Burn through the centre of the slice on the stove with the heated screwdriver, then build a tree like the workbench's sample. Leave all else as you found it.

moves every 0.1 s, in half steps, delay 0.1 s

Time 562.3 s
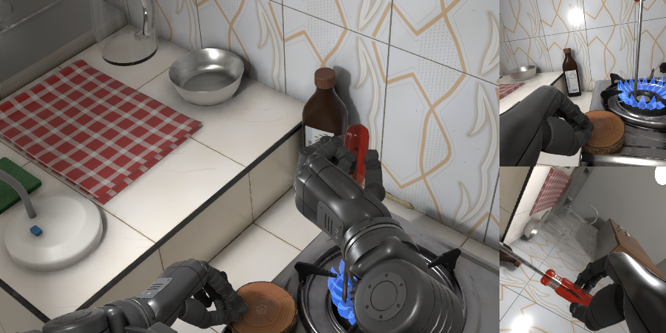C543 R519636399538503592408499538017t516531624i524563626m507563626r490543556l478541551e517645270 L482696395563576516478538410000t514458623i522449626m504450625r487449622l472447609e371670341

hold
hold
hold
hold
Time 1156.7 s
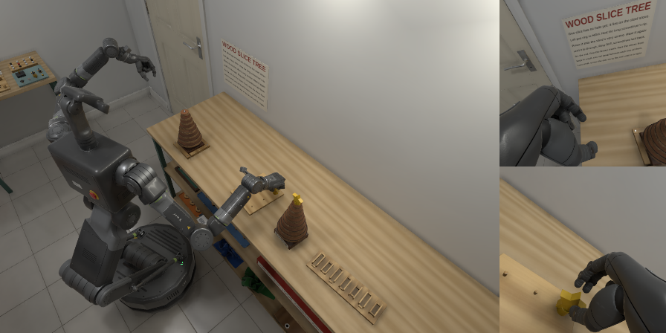C549 R528800472522596517577472558026t514526625i524567626m506567625r490540566l479539559e448784396 L367725592533592477443500418020t515478624i515429626m507457574r490460566l478461560e274724560

R498516500t501506500i500496500m500497500
R498508500t501508500i500494500m500492500
R498502500i499494500
Rt500506500i499494500
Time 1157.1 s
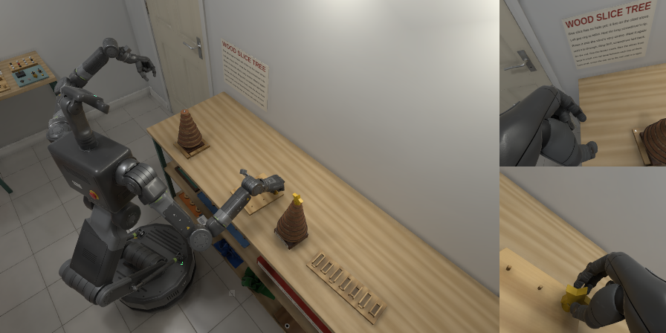C549 R528803472522596517577472558016t515532625i524563626m506562626r490540566l479539559e446786396 L367725592533592477443500418020t515478624i515429626m507457574r490460566l478461560e274724560

Rt500505498i499497499m500498499
Rt501516494i499493497m500494497r500500498l500500498
Rt502525489i498489495m499489494r500500497
Rt503527488i498488495m499488494l501500497
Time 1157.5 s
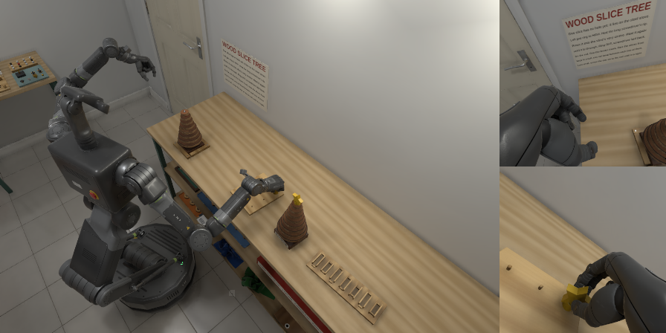C549 R528803472522596517577472558010t515535624i523560625m506560625r490540565l479539558e446786396 L367725592533592477443500418020t515478624i515429626m507457574r490460566l478461560e274724560

Rt503526489i498487495r500500497
Rr500500497l501501497
hold
Rr500500497l500500498
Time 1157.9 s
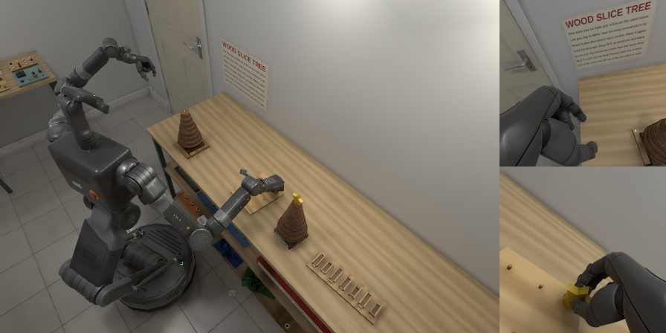C549 R528803472522596517577472558009t515536624i523560625m506559624r490540561l479540555e446786396 L367725592533592477443500418020t515478624i515429626m507457574r490460566l478461560e274724560

R498490500l500500498
R498480500r500501497l500500498
R498464500
R498450500r500501498l500501498
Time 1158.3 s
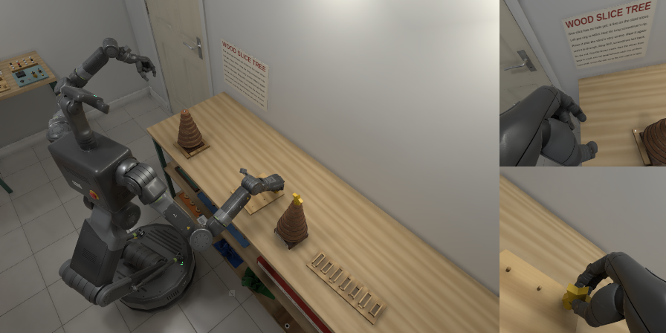C549 R528801472522596517577472558009t515536624i523560625m506559624r490541558l479540553e447785396 L367725592533592477443500418020t515478624i515429626m507457574r490460566l478461560e274724560

R498430500
R498414500
R492402503500498500500r500501499l500501499
R481404510498492502500
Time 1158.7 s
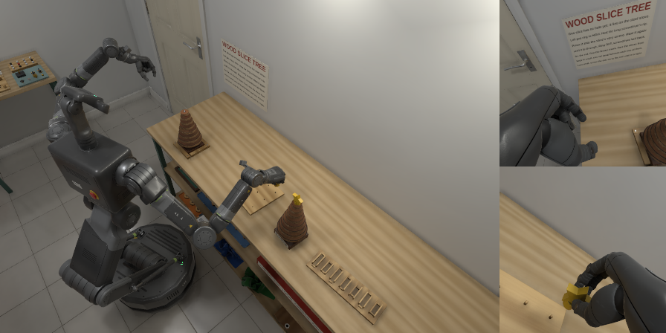C549 R527784472522596517577472558009t515536624i523560625m506559624r490541557l478541551e453778396 L367725592533592477443500418020t515478624i515429626m507457574r490460566l478461560e274724560

R464410518500486500500
R445424526500478500500r499501499
R425438535500470500500
R414444542500466500500
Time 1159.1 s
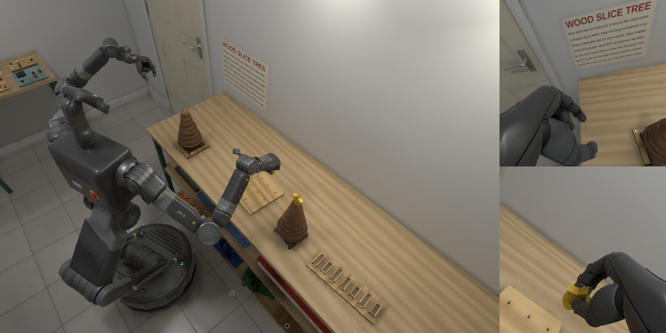C549 R517767478520596520567472569009t515536624i523560625m506559624r490543556l478542550e458771396 L367725592533592477443500418020t515478624i515429626m507457574r490460566l478461560e274724560

R410448544500464500500
R410448546500464500500
R410448546500464502500
R410448544500464502500
